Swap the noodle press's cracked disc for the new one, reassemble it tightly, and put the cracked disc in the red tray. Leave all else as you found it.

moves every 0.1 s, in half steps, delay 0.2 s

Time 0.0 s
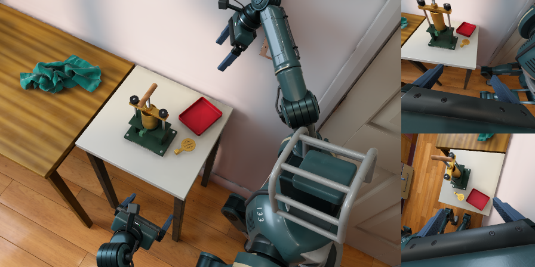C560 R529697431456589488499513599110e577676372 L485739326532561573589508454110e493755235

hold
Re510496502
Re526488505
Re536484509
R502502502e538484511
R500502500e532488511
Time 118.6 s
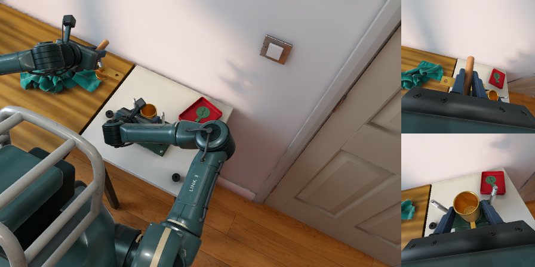C560 R477745407535563569589500454061e523683349 L442697428534563570590500457017e351681380

R533536447470500513484
R539546449468500515500
R537546451468500517500
R537546453468500517500
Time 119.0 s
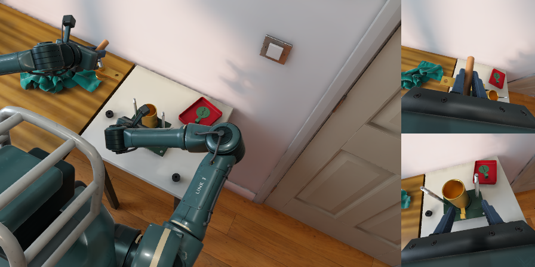C560 R479747396530575559589500454059e531681346 L442697428534563569590499457017e351681380

R537546453466498515500
R539546451466498515500
R539544451468500515500e547516463
R537542451468500515500e541514463
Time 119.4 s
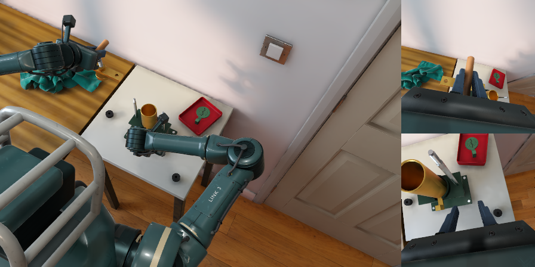C560 R487757385520590539589500455045e543686339 L442697428534563570590499457017e351681380

R537542451468500515500e537514463 L508502496
R537542453468500515500 L520508488
R533538459472500515500 L539512477
R527530467478500511500 L557516465
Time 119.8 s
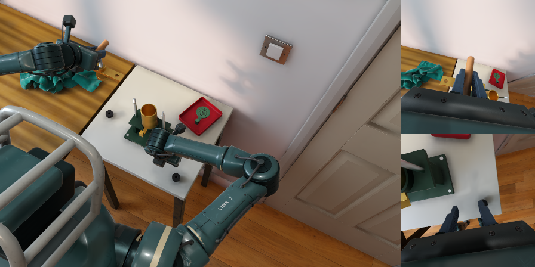C560 R496767374509598517590500456045e553689330 L442697428534563570590499457017e351681380

R518518480486474506500 L571514456500502498500
R508506490494430502500 L577510450e571488522
R502500498498400500500 L579510448
R500498500500390500500 L579510450
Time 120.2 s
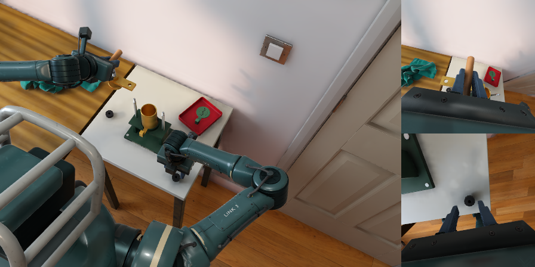C560 R502774367500600500593500463045e557693324 L454701421535563569590499456017e361681384

R500500500500390502500e498484504 L573524462502502500500
R500500500500390502500 L564540481
R498498502500390500500 L544546493
R500500500500390500500 L524538499
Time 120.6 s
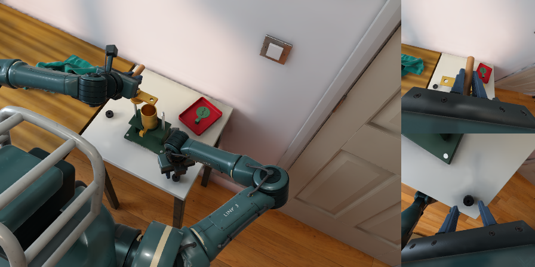C560 R502774367500600500592500540045e557691325 L471704411535563570590499456017e379680388

R500500500500390502500 L510522500
R500500500500390502500e498490504 L502510498
R500500500500390500500
R500500500500390500500
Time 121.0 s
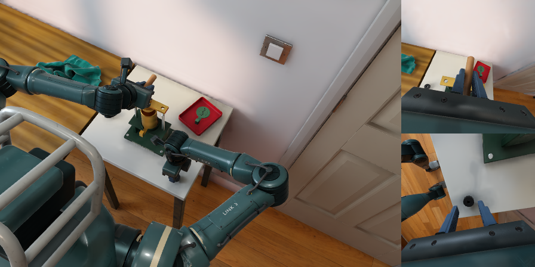C560 R502774367500600500532500595045e557689326 L478713410535563570589499455017e385684389

R500500498500390502500
R500498498498390502500e498490502
R502500500498390500500
R500500500500390500500
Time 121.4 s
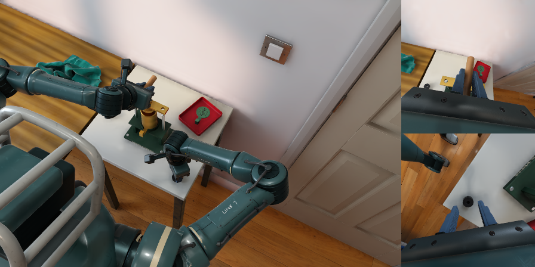C560 R502774367500600500452500588045e556688326 L478713410535563570589499455017e385684389

R500500500500388502500
R500500500500390502500e498488502
R500500500500390502500
R500498500500390500500
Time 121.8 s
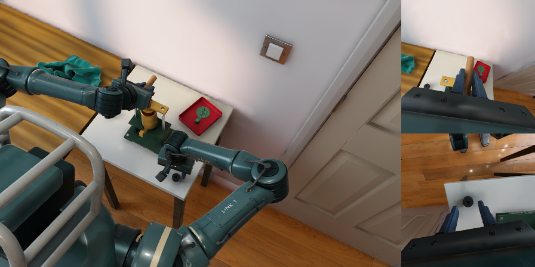C560 R502774367500600500403500523045e556686327 L478713410535563570589499455017e385684389

R500498500500414500500
R500500500500458500500
hold
L500498500
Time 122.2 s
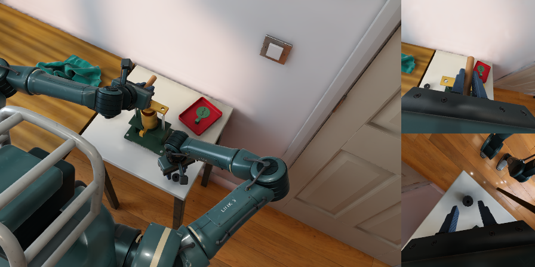C560 R502774367500600500414500449045e555685327 L478713410535563570589499455017e385684389

hold
R500508498500494500500 L500502500
R500520498500484500500 L500510502
R502530500500482500500 L500518502498498502500
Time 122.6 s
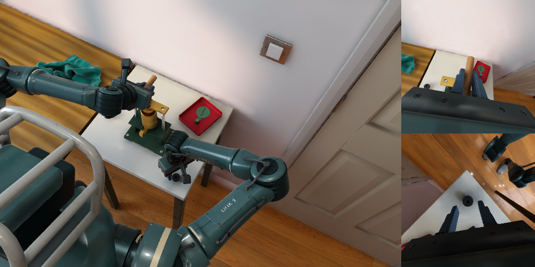C560 R502774367500600500416500445045e555685327 L478713410535563570589499455017e385684389

R502532500500486500500 L500520502
R500530500500492500500 L500520500500500500500
R500526500 L500516498
R500518500 L498510500
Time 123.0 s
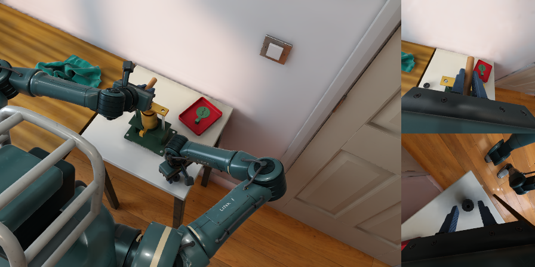C560 R502780367500600500423500436045e554688328 L478717411534563569590500456017e386686389

L500504500
R500500500
R498500498500500500460
R500500500500500500460
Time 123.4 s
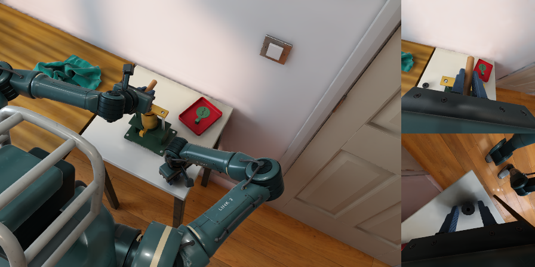C560 R502783367500600500424500435045e554690329 L478719411535563569590500456017e385687389

R500500500500500500460
hold
hold
hold
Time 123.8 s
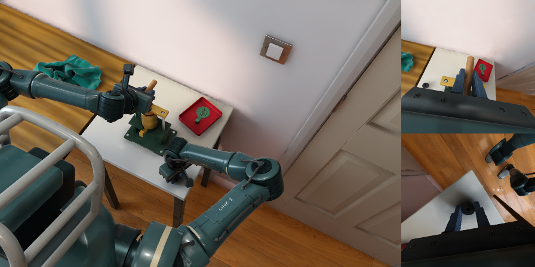C560 R502783367500600500424500435028e554690329 L478719411535563569590500456017e385687389

R500498500
R500492500
R500484500
R500478500
R500474500e504478496
R500474498
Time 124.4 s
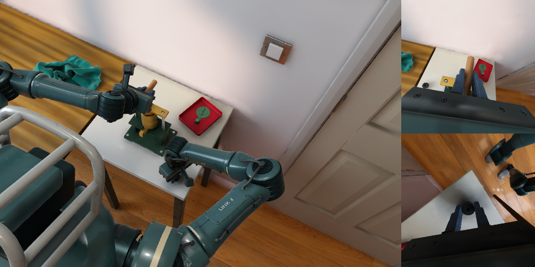C560 R502782367500600500424500435028e554689329 L478719411535563569590500456017e385687389

R500478500
R500488500
hold
hold
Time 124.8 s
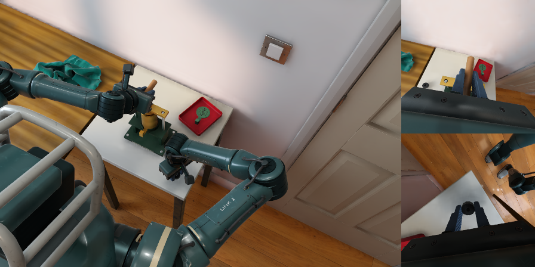C560 R502776367500600500424500435028e555685328 L478719411535563569590500456017e385687389

L500504498
L500510498502500500500
L500512498
L500512498
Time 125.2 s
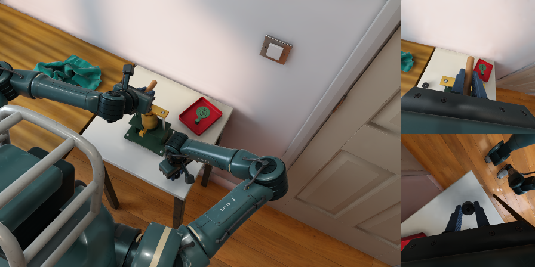C560 R502776367500600500424500435028e555685328 L478720410535563569590500456017e385687389

L500512498
L500510498
hold
L500502500
